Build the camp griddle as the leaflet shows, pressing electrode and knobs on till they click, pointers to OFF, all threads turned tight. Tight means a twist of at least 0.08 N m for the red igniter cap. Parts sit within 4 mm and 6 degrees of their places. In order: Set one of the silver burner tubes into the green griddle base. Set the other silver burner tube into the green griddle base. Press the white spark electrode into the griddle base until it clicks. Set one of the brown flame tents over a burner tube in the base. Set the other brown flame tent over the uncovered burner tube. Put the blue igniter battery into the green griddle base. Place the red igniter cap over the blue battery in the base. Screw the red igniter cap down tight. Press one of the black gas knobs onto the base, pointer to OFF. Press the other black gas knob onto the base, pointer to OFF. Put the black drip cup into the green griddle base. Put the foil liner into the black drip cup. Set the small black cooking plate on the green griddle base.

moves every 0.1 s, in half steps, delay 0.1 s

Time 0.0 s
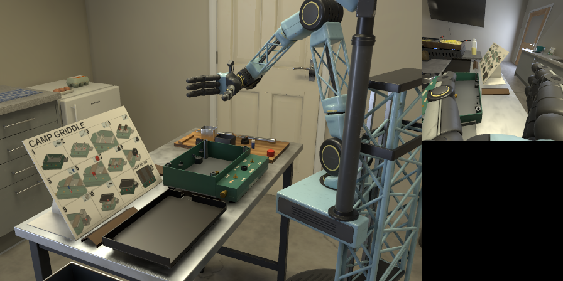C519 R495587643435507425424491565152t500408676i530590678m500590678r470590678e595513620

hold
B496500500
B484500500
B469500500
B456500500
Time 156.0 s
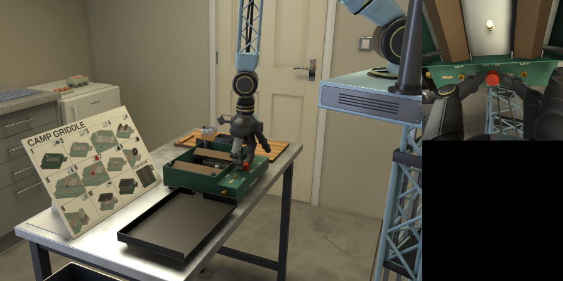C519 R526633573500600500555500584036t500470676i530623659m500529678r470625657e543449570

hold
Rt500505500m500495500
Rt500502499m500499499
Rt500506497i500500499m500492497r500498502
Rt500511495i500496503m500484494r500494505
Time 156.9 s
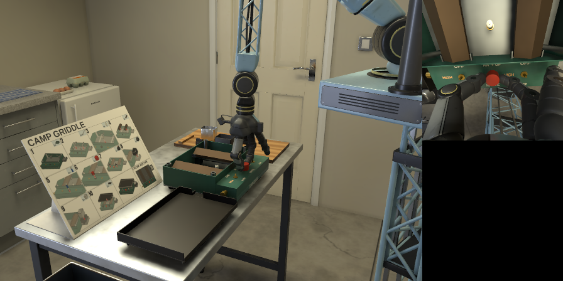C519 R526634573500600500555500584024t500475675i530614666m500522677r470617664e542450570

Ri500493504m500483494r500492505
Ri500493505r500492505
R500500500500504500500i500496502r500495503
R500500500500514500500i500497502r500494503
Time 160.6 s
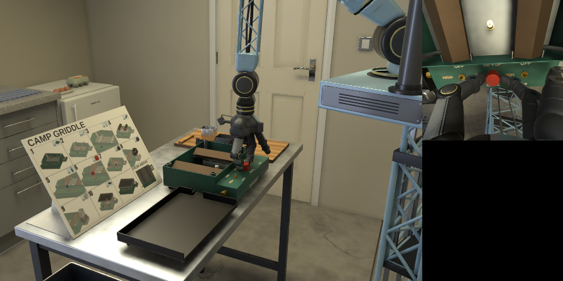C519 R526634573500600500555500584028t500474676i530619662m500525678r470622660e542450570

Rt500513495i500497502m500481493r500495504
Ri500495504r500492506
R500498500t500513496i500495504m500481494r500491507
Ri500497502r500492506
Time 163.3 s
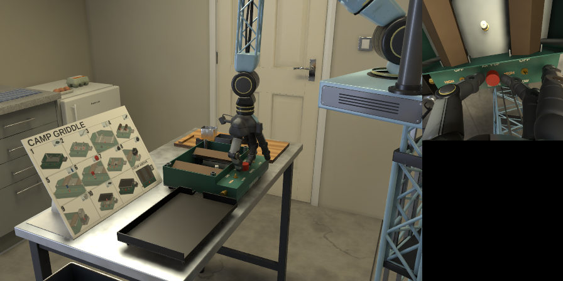C519 R526634572500600500564500577034t500470676i530609670m500527678r470603674e542450569

R500500500500496500500t500499500i500509493r500512492
R500500500500486500500i500508494r500512492
R503500501500480500500i500505496r500511491
R503498501500486500500i500505496r500507494
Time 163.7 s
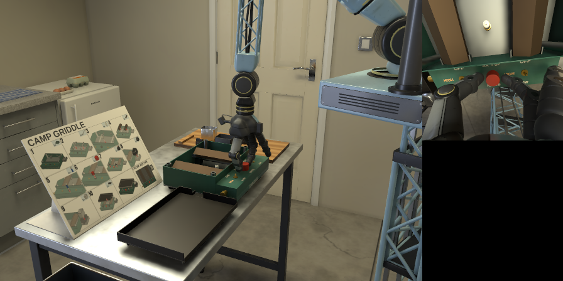C519 R526634572500600500558500581037t500469676i530616665m500529678r470616665e542450570

Ri500505496r500509492
Ri500505495r500508493
Rt500502500i500505495m500498500
Rt500505500m500495500
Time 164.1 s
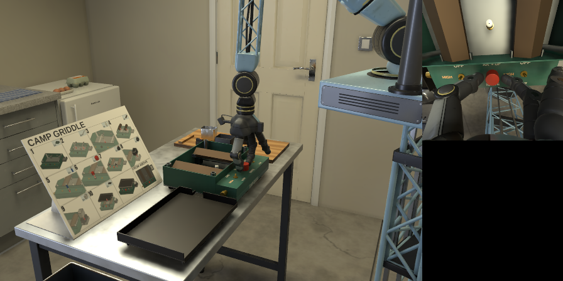C519 R526633572500600500555500583037t500469676i530620661m500529678r470621660e542450570

R500500500
Rt500505500m500495500
Rt500501500m500499500
Rt500504499i500504497m500493498r500501499
Rt500509497i500500499m500485495r500498502
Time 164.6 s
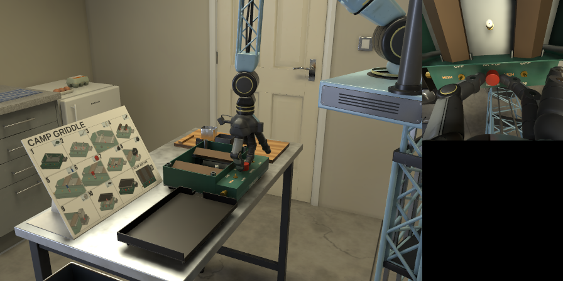C519 R526633572500600500555500583028t500473676i530620661m500524678r470622659e542450570

Rt500513495i500495504m500480492r500494505
Ri500492506r500491507
Rt500513496i500492506m500480493r500491507
Ri500492506r500494504
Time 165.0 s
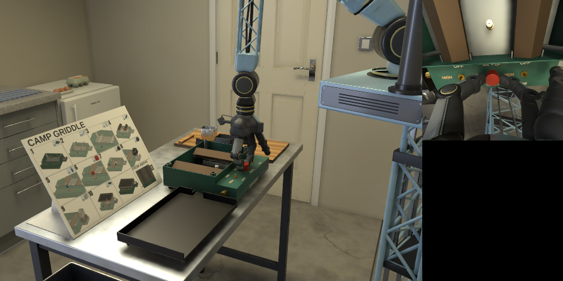C519 R526634572500600500555500583024t500475675i530617664m500522677r470616665e542450570

Ri500492505r500497502
Ri500492505
R500500500500502500500i500493504r500496502
R500500500500512500500i500492504
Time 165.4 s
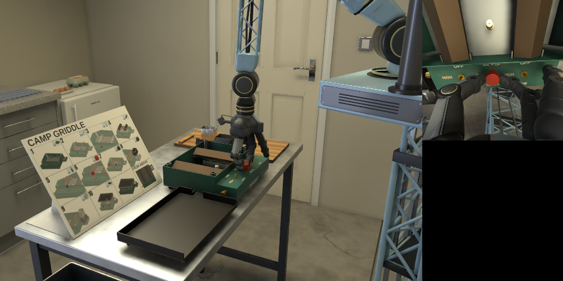C519 R526634572500600500555500583024t500475675i530607670m500522678r470609669e542450569

R500498500500524500500
R500500500500528500500i500494503r500495503
R502500499500528500500i500494503r500494503
R500500500500492500500
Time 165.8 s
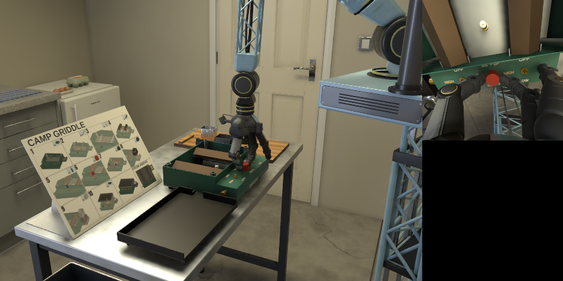C519 R526634572500600500566500575024t500475675i530599674m500522678r470605672e542450569

hold
Rr500497501
Rr500496501
hold
R502500499500502500500
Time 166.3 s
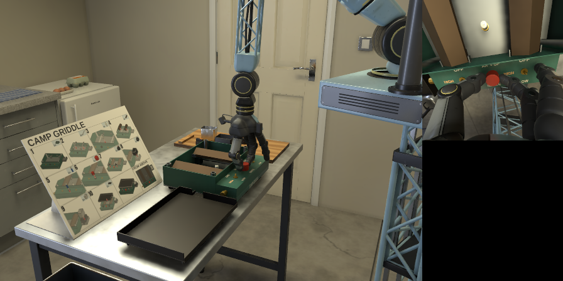C519 R526634573500600500563500577024t500475675i530595676m500522678r470596676e542450569

R502500499500510500500
R502500499498516501500
R502500499498516501500
R502500499500514500500
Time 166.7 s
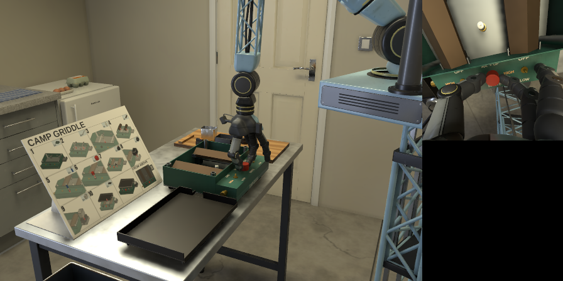C519 R526634573500600500569500573024t500475675i530595676m500522678r470595676e542450569

hold
R502500499
hold
hold
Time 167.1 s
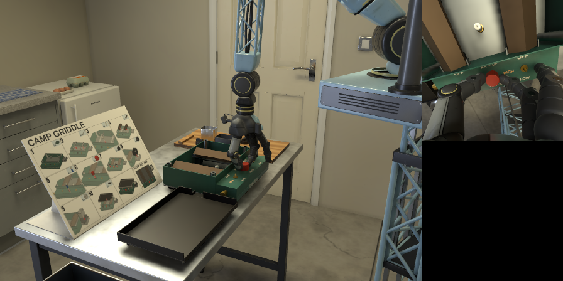C519 R526634573500600500572500570024t500475675i530595676m500522678r470595676e542450569

Rt500507498m500489496
R502498499t500501500m500499500
Rt500499500m500501500
R502498499
R502498499t500499500
R500496500m500500499
R500492500t500498500i500502499m500502500r500502499
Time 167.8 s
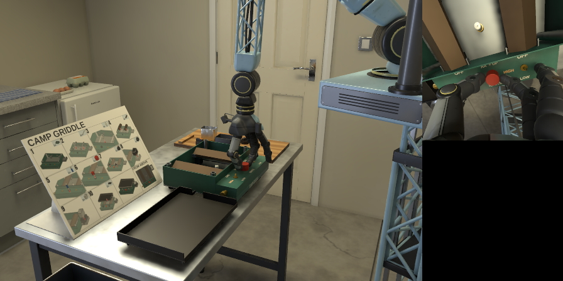C519 R526633572500600500572500569028t500473676i530595676m500524678r470595676e542449569

R500484500t500498499
R500474500m500502500
R500468500t500499500i500511494r500511494
R500470500i500517490r500519489
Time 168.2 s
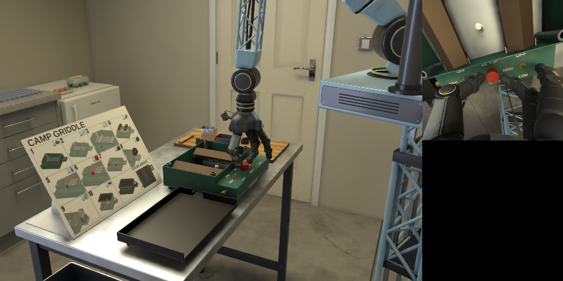C519 R526630572500600500572500569031t500471675i530596676m500526678r470596675e545447568

R501476502i500516490
R501486502i500516489r500513492
Ri500512491r500510493
Ri500510493r500508494
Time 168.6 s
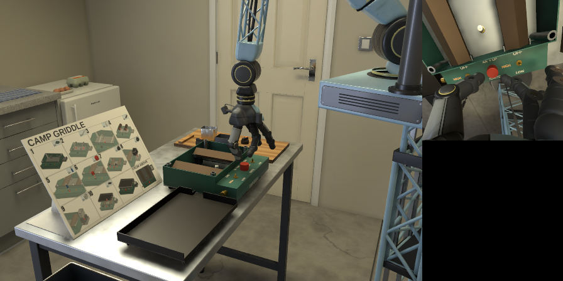C519 R526625572500600500572500569033t500471676i530614665m500527678r470615665e549442567

Ri500506495r500507495
hold
R502494503501498502500r500502498
R501486509502496503500i500501499
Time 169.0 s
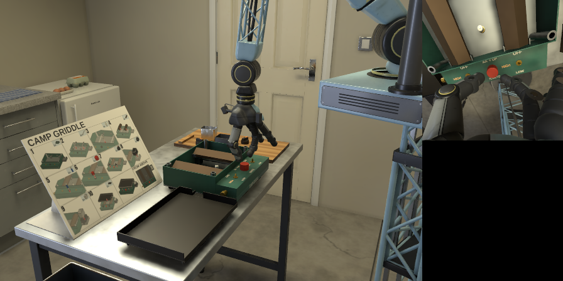C519 R526625573500600500572500569033t500471676i530624658m500527678r470624657e549442567

R504478530502486508500r500502498
R506476552504474514500t500502500m500499500r500503497
R508482577506464518500t500505500m500495500
R509490590508460516500
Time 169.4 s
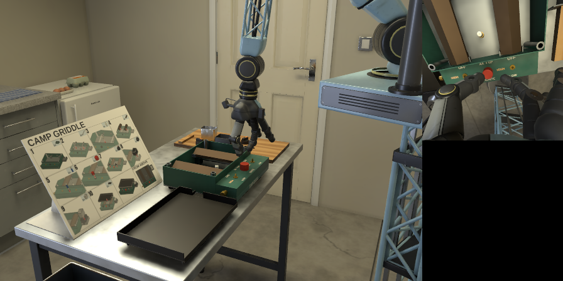C519 R526621579494600502564502577033t500471676i530624657m500527678r470622660e553438571

R508494595509458515500t500505500m500495500
R510498594509456515500t500505500m500495500
R509500593508456514500t500505500m500495500
R509500593509458511500t500502499m500497499r500503497e533508583
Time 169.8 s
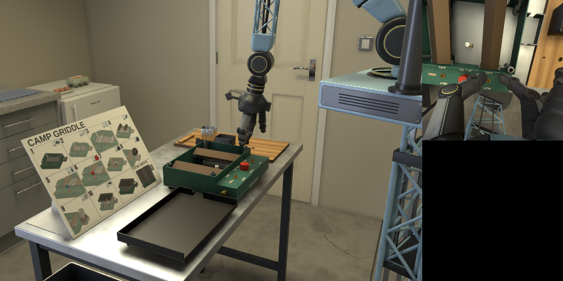C519 R528619598481598505537503593022t500476676i530624657m500521678r470621660e560437590

R507502594510458508500t500500501m500499500r500504497e536510579
R508504591510460508500t500501500m500499500e540512583
R508504584507464508500t500505498i500497503m500492497r500502498e544512581
R506504576506466506500t500501500i500501500m500500501r500502498e540512571
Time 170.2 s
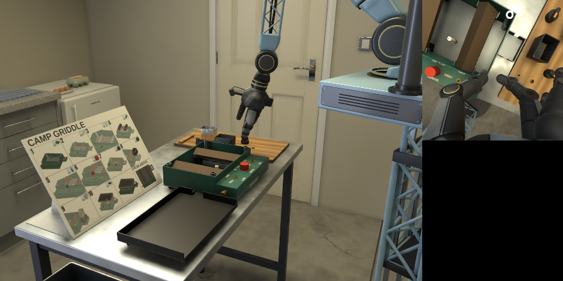C519 R530620618473596504505497600017t500478676i530624657m500518678r470623659e569439608

R505504571507468503500t500503499i500500501m500497499r500500499e544514569
R506504569507470503500t500506498i500497503m500492497r500495504
R506506561504474502500t500500501i500500499m500502501r500501499
R505506551503478501500
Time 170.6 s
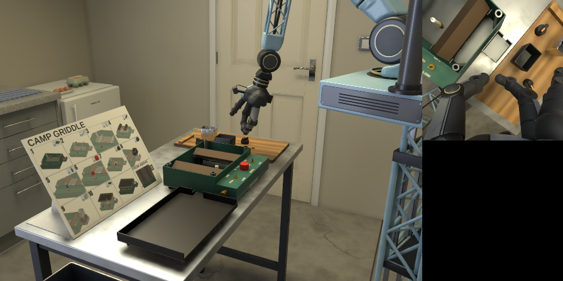C519 R532621634470595502481492598009t500482675i530623658m500514676r470623658e579442623

R502504546503480501500
R503504545503480501500
R504504549504480502500i500501500
R503506547504478502500t500499500
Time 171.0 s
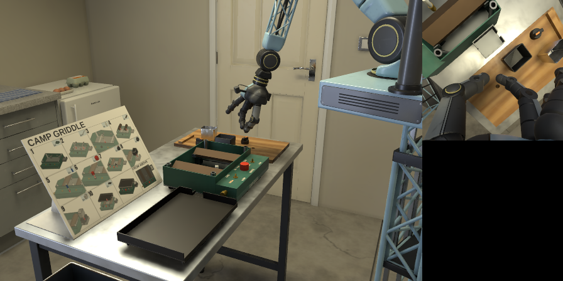C519 R532622644470595499465490593013t500481676i530624657m500517678r470624657e592447638

R502506546503478501500e585544573
R503506547502480499500e585548568
R504506549500480500500e575548560
R504508549500478500500e562546549
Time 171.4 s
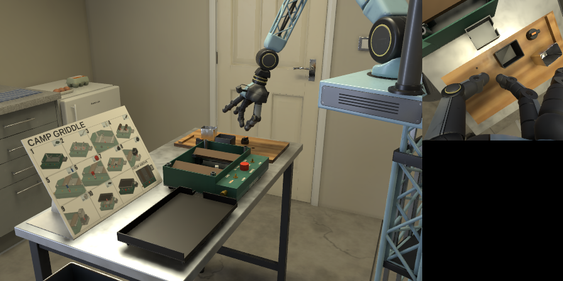C519 R533623655471596496450488586014t500481676i530625657m500517678r470624657e609456652

R503510552502476499500e554548544
R503516559502472499500e560564550
R504520561499474498500e558570549
R502518543499482498500e539554535
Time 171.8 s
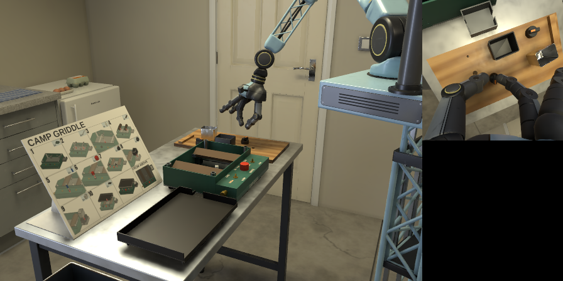C519 R534625666473596492435488575014t500480676i530625657m500517678r470624657e623467663

R501510521499490498500e517530518
hold
hold
hold
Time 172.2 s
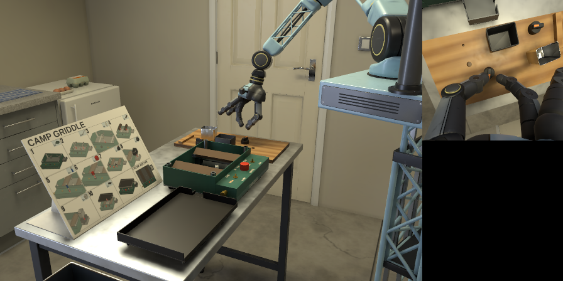C519 R535628672475596488428490569014t500480676i530625657m500517678r470624657e628475668

R502510499500504500500
R502520499500506500500
R502536499500506500500
R504548500502506499500
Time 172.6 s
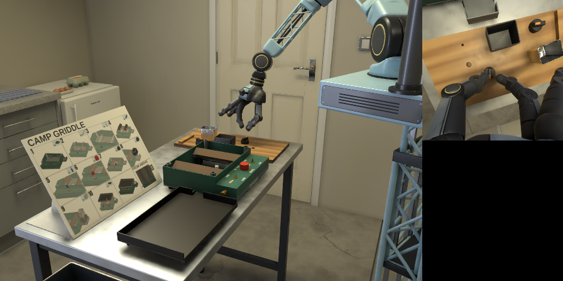C519 R535630672475596489430490571014t500480676i530625657m500517678r470624657e627476668

R503550501
R500544500
R502530499501500502500
R502518499
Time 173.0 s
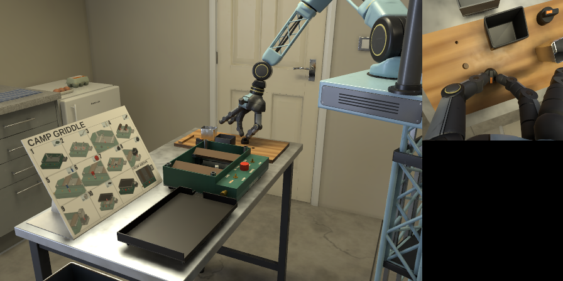C519 R536640672475596490432490572014t500480676i530625657m500517678r470624657e621480669

hold
hold
Rt500498501
hold
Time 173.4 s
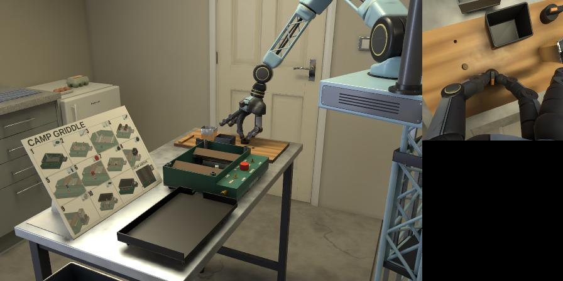C519 R536642672474596490432489572013t500482675i530625657m500518678r470624657e620481670

Rt500500501
Rt500503501
hold
R498506501t500504501
Rt500504500m500498499
Rt500504500
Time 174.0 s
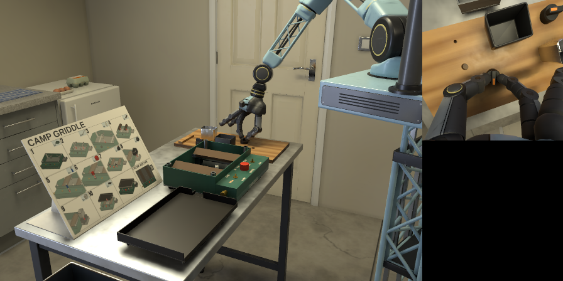C519 R536642672474596490432489572013t500485676i530625657m500520679r470624657e620481670

Rt500504500m500497499
Rt500504500
Rt500505500m500497499
hold
Rt500502499m500493497r500499501
Rt500504498i500497502m500488496r500495504
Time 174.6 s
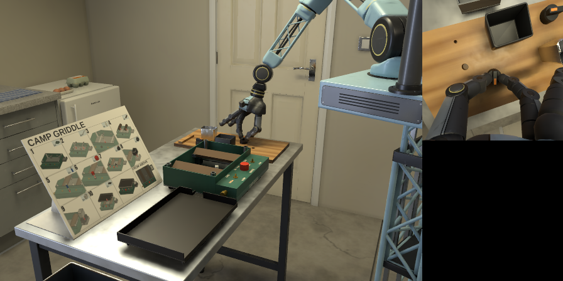C519 R536642672474596490432489572012t500488676i530625657m500523680r470624657e620481669

Rt500507497i500493506m500483494r500493506
Rt500507497i500492506r500492506
R500504500i500492506r500492506
R500494500i500492506r500492506
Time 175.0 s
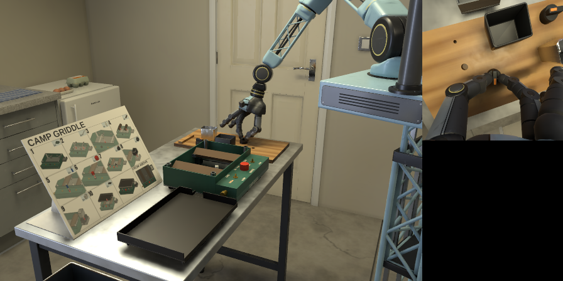C519 R536642672474596490432489572011t500488675i530618663m500522679r470617663e620481669

R500480500i500492505r500492505e515490498
R502454499t500504498i500492505m500490496r500492505
R501432497500498500500i500492505m500493497r500492505
R497426483502492499500t500502499i500492505m500496499r500494504
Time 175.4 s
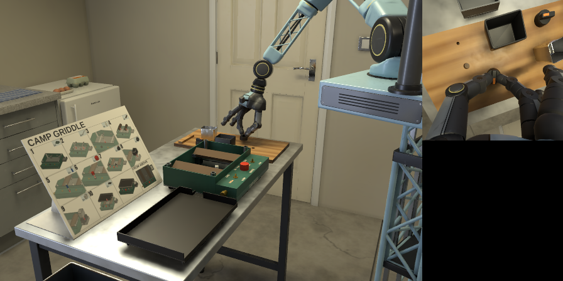C519 R536635672474596490432489572007t500488675i530608669m500518678r470608669e623478669

R494432462502482496500t500504499i500495503m500495499r500495503
R488446430504468495500i500496502m500493498r500496502
R485462402506456494500t500505498i500496502m500491497r500496502e470462474
R481476383508446493500t500506497i500495502m500490496r500495503e455472476
